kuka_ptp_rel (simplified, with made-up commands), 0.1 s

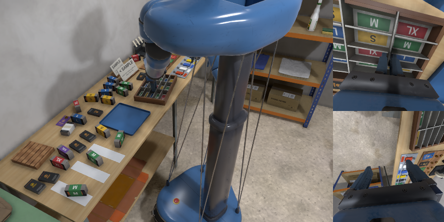R joints 20 -6 136 0 -111 33, 397 -332 217, 30 -11 -95, 78 60 18, 94. L joints -29 39 41 5 -82 63, 558 -65 44, -7 -5 -100, -58 81 0, 13. Torso joints 756. Base. Camera -653 747 1040, 62 -46 -63, -62 -78 -3

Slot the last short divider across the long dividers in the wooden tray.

R: PTP_REL {A1 -0.03, A2 0.07, A3 -0.11, A4 -0.02, A5 0.01, A6 0.02}
L: PTP_REL {A1 0.18, A2 -1.44, A3 4.66, A4 -0.21, A5 -3.22, A6 0.08}
L: GRIP(45.5)
